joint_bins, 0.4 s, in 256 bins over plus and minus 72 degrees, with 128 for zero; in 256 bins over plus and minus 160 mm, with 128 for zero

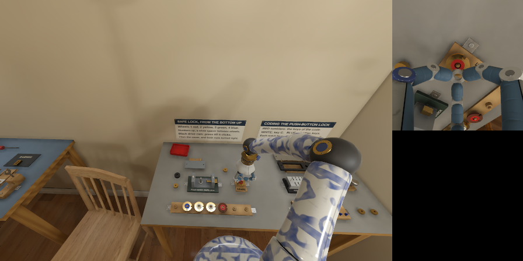R joints 41 54 45 102 -52 47 -156, 528 -76 54, 1 -1 -100, -99 -11 -1, 18, tips 0 -17 132, 15 8 132, -14 7 133. Torso joints 570. Base. Camera 25 154 804, 77 3 -64, 4 -100 0

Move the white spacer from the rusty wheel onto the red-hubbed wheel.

126 133 124 127 125 124 130 4 128 128 128 128 128 128 128 128 128 128 128 128 128
